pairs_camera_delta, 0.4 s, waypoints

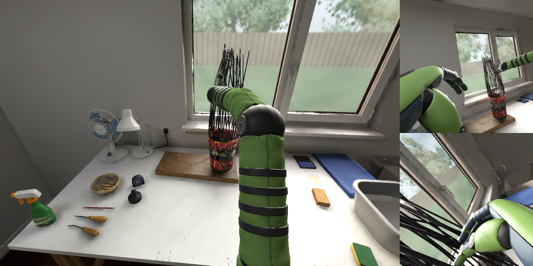R 179 -210 964, 2 -16 99, 100 1 -2, 24, tips 15 22 147, 23 61 144, 6 62 144. L -560 79 436, 64 42 64, -24 90 -36, 118, tips 15 27 141, 23 -110 144, 6 -110 144. Head -40 29. Camera 841, 0 -87 -49

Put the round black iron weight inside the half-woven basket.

R: position x=+16 y=-24 z=-53 rotation rx=-0.1 ry=-5.1 rz=-2.9 thumb thumb_x=+0 thumb_y=+0 thumb_z=+0 index index_x=+0 index_y=+0 index_z=+0 middle middle_x=+0 middle_y=-1 middle_z=+0 | L: position x=+0 y=+0 z=+0
